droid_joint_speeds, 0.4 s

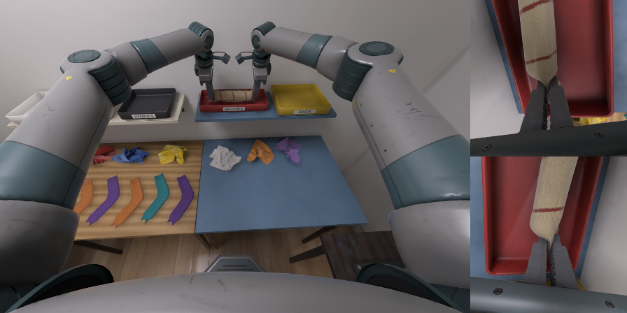R joints 96 11 -99 52 90 -77 -50, 845 -101 385, 25 0 -97, 97 2 25, 6. L joints 94 14 -92 56 84 -80 -47, 838 115 386, 25 0 -97, -97 -1 -25, 5. Torso joints 868. Base. Head 0 52. Camera 134 0 806, 62 0 -79, 0 -100 0

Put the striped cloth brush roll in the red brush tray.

[-0.03, -0.05, 0.01, -0.14, 0.00, 0.01, -0.09, 0.96, -0.02, -0.06, 0.01, -0.14, 0.01, 0.00, -0.07, 0.97, 0.000, 0.000, 0.000, 0.000, 0.00, 0.00]
